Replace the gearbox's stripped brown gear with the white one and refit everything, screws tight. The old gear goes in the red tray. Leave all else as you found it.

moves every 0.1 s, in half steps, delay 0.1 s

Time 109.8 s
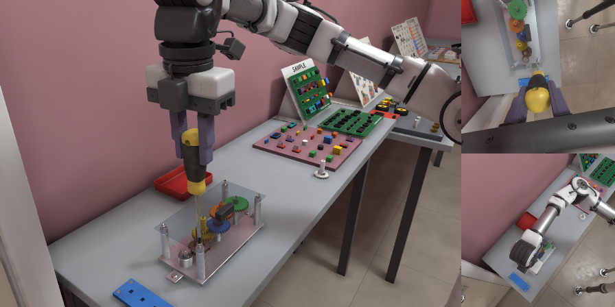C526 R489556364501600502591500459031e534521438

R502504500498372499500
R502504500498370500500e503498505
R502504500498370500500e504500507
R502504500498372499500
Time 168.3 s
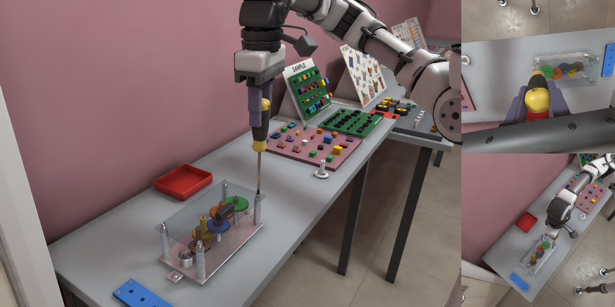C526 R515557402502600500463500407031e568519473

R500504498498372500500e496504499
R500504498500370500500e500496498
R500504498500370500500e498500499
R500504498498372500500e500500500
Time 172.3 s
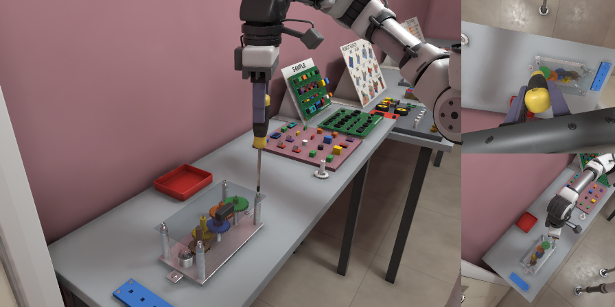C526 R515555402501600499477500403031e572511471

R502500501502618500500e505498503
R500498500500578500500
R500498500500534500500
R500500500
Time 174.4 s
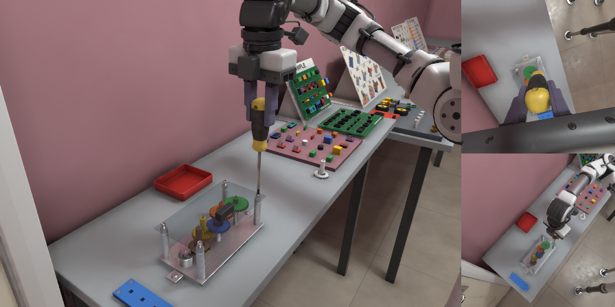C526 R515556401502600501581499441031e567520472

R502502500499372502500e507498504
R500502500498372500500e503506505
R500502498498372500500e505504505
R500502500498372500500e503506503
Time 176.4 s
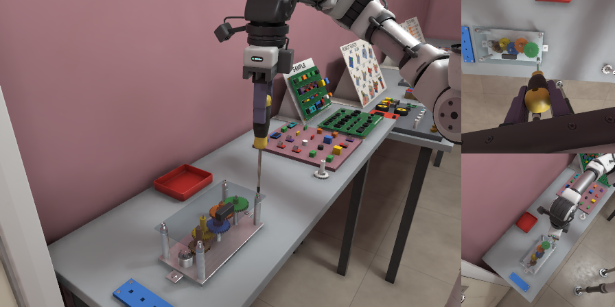C526 R516555401499600501543500590031e572512472

R498500500500626500500e495500497
R498500500502626500500e497498497
R498498500502626500500e495500497
R498500500500626500500e496504499
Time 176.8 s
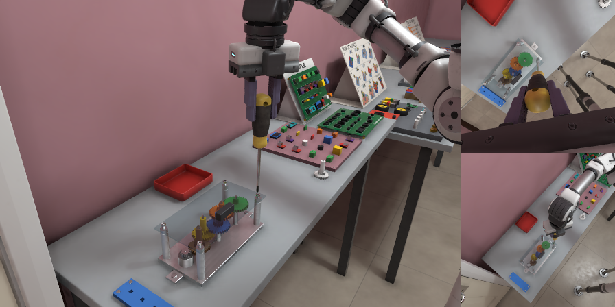C526 R516554401500600501597500526031e572511471

R498500500500626502500e500500500
R498500500500626502500e498502500
R500500500502626500500e496506501
R498500500500626500500e498500499
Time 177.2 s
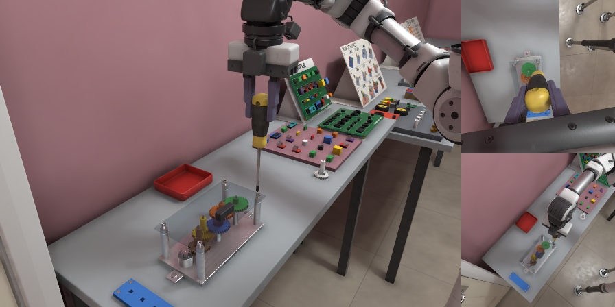C526 R515554401501600501582500443031e572511471

R499500502502626500500e500500500
R500498502502626500500e504496501
R500500502500626500500e506496500
R500500502500626502500e505500503
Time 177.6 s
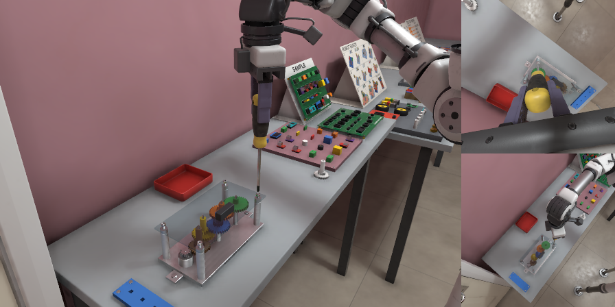C526 R515554402502600500510500400031e572511471

R500500502502626501500e505500503
R502500501502626500500e501508506
R502500501500618500500e503504503
R500500502500578500500e501504504
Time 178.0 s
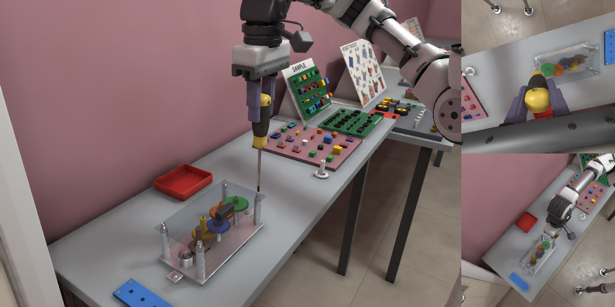C526 R515555402501600499430500428031e573511471

R500498502500534500500
hold
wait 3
R500504498
R500508498
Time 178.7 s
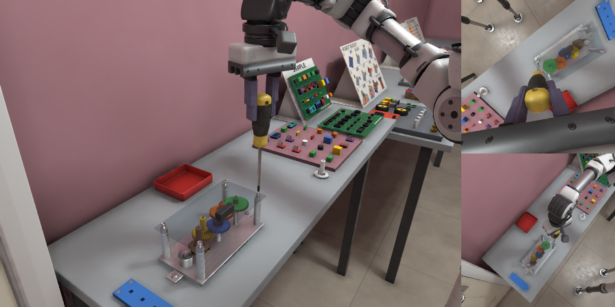C526 R515554402501600499415500447031e573512472

R500512498
R500510500500492500500
R500506500500452500500
R500504498500406500500e471550507
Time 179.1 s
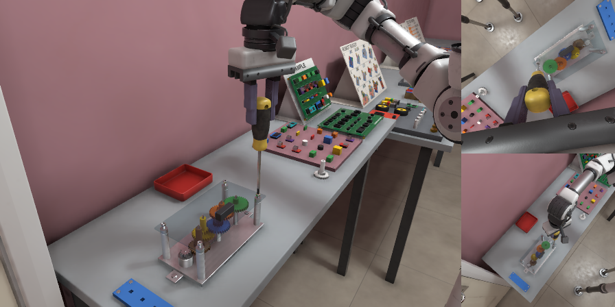C526 R515556402501600499415500447031e573512472

R498504499500378498500
R498502499498372499500e480532501
R498504499498372499500e492512500
R501504498498372500500e498504500
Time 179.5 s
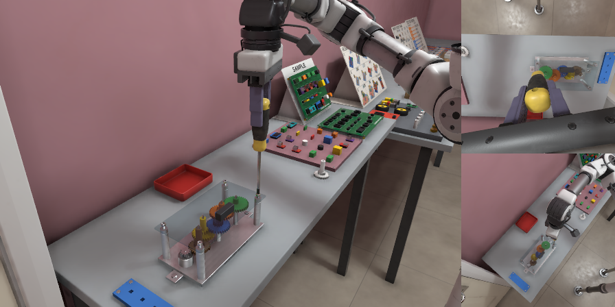C526 R515556402502600500463501407031e567521473

R500502498498372500500e500498500
R500502498498372500500e500500500
R500502498498372500500e500502500
R501502498498372500500e504496501
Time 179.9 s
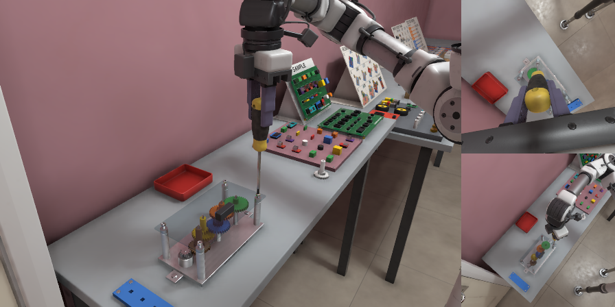C526 R515556402502600501557500418031e567520472

R500502498498372500500e500504502
R501502498498372500500e503502503
R500502498498372500500e503506505
R500502500496372501500e505506505
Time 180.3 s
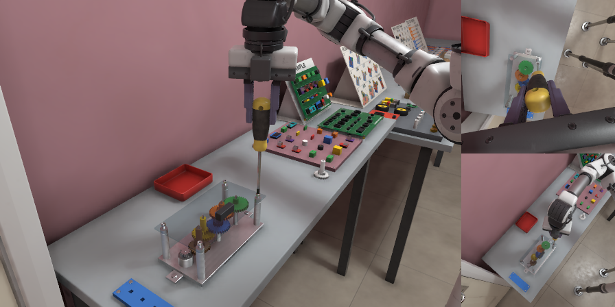C526 R516556401501600502600499492031e566520472

R500502500496372501500e508504506
R500502500496372501500e506508507
R500502498498372500500e503508505
R500502500498372500500e507502504
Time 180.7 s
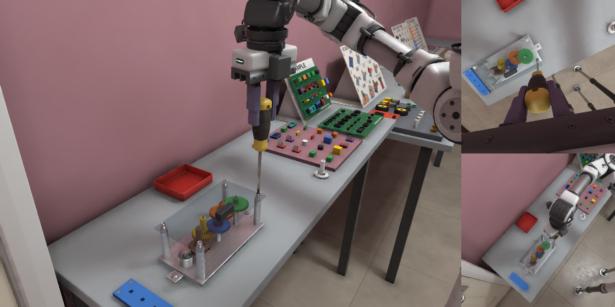C526 R516556402500600502577499564031e568520473

R500502500496372499500e509498504
R500502500496372499500e506506507
R500502500498372499500
R500502500498382499500e493522504
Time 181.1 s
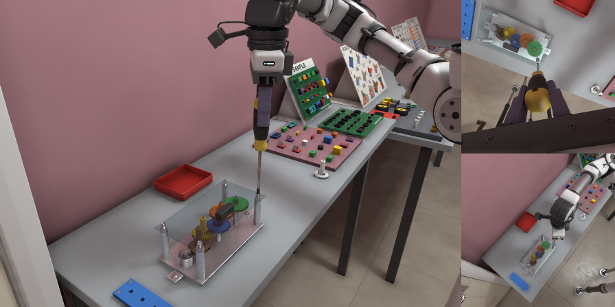C526 R516556402499600501489499599031e569520473

R500496500498428499500e504498501
R501488498498486500500
R501486498498550500500
R500492498498596500500e519462495
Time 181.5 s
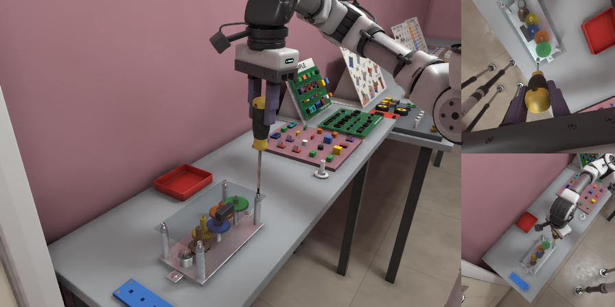C526 R516556402499600500440499580031e568521473

R500498500500620500500e525452492
R500498498500626500500e520454489
R500498498500626500500e512470491
R498498499500626500500e499492496
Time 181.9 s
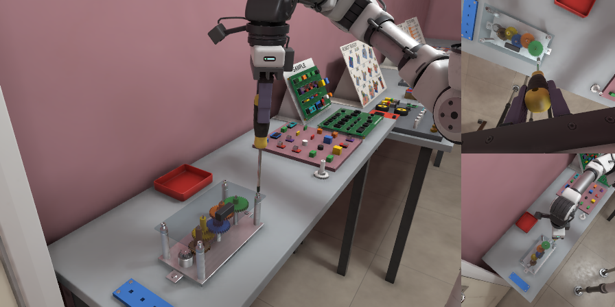C526 R516554401499600500511500599031e573512472

R498500499500626500500e495502497
R498500499500626500500e497496497
R500500500500626500500e495500497
R500498500502626500500e494502500
